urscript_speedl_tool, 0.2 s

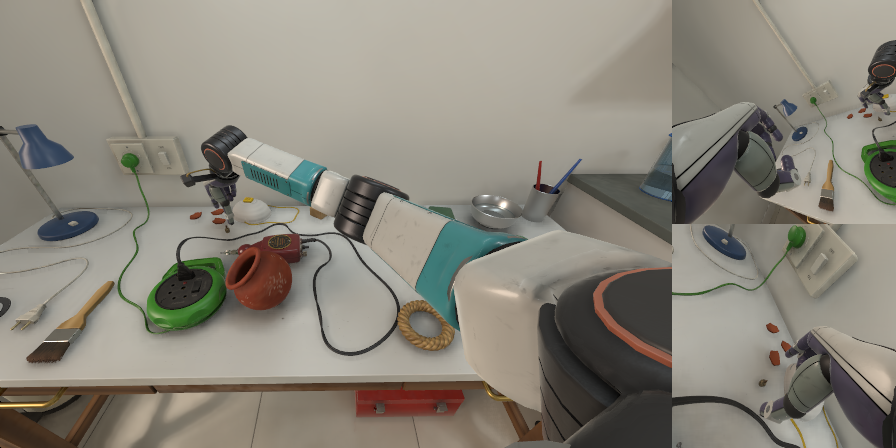R -297 374 589, 0 100 0, -65 0 76, 47, tips 15 3 124, 15 94 121, 6 36 87, -8 32 78, -18 33 70. L -366 118 198, -20 91 37, 53 42 -74, 9, tips 17 -28 104, 18 -68 105, 6 -36 87, -8 -31 78, -18 -32 70. Camera 1202, 0 57 82, 100 0 0

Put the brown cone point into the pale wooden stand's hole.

speedl(in_tool([0.000, 0.000, 0.000, 0.00, 0.00, 0.00]), a=5) # right
rq_move(78) # right
set_thumb([-0.002, -0.011, -0.002]) # right
set_index([-0.001, 0.006, -0.002]) # right
set_middle([0.000, 0.000, 0.000]) # right
set_ring([0.000, 0.000, 0.000]) # right
set_little([0.000, 0.000, 0.000]) # right
speedl(in_tool([0.000, 0.000, 0.000, 0.00, 0.00, 0.00]), a=5) # left
rq_move(229) # left
set_thumb([0.000, 0.000, 0.000]) # left
set_index([0.000, 0.000, 0.000]) # left
set_middle([0.000, 0.000, 0.000]) # left
set_ring([0.000, 0.000, 0.000]) # left
set_little([0.000, 0.000, 0.000]) # left
